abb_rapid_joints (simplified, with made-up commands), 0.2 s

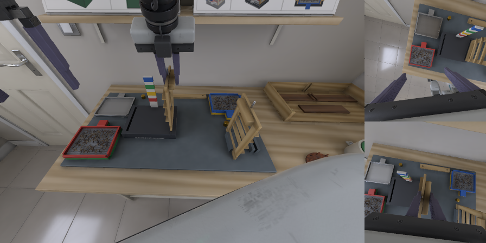R joints 141 18 -123 96 -63 75 83, 497 -113 238, 31 -13 -94, -35 -94 1, 26. L joints 136 33 -115 83 -53 98 -136, 467 199 293, 0 0 -100, 0 -100 0, 128. Torso joints 365. Base. Camera 143 -26 451, 61 -22 -76, -33 -94 0
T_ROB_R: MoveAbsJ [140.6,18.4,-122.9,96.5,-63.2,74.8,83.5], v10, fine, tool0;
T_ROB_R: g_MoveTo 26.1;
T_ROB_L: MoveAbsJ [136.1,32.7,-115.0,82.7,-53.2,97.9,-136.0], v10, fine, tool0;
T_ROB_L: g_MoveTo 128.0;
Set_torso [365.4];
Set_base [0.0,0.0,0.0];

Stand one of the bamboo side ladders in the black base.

T_ROB_R: MoveAbsJ [140.5,18.8,-123.3,97.6,-64.1,73.6,84.4], v30, fine, tool0;
T_ROB_R: g_MoveTo 0.0;
